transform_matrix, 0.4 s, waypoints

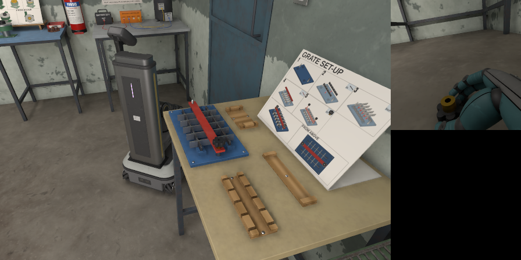R 461 177 14, -19 80 -57, 96 27 5, 39, tips 13 13 105, 20 66 106, 6 63 106. Base. Camera -1284 -801 1408, 77 30 -57, 37 -93 -1
matrix: -0.197 0.962 -0.189 0.461 0.540 0.268 0.798 0.177 0.818 0.055 -0.573 0.014; gripper: 0.039; thumb: 0.013 0.013 0.105; index: 0.020 0.066 0.106; middle: 0.006 0.063 0.106
base: 0.000 0.000 0.000

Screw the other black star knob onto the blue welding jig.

matrix: -0.197 0.962 -0.190 0.461 0.541 0.268 0.797 0.177 0.818 0.054 -0.573 0.014; gripper: 0.016; thumb: 0.013 0.018 0.105; index: 0.020 0.056 0.106; middle: 0.005 0.054 0.106
